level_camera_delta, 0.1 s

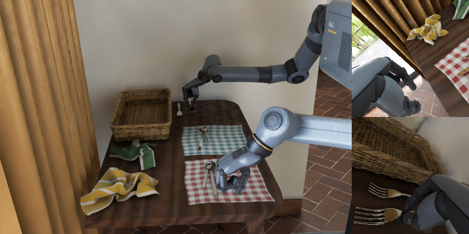R 46 604 1537, -1 100 0, -87 -1 48, 0, tips 15 39 123, 24 54 125, 6 45 63, -14 43 56. L 121 545 767, 0 100 1, 100 0 1, 10, tips 17 -28 124, 25 -65 124, 6 -44 75, -13 -40 66. Base. Camera 648, -2 40 92, 100 4 0

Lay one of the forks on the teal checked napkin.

R506489470501501500501t505514495i499485494m500500500r500500500 L500500500500500500501t500500500i500500500m500500500r500500500 B500500500
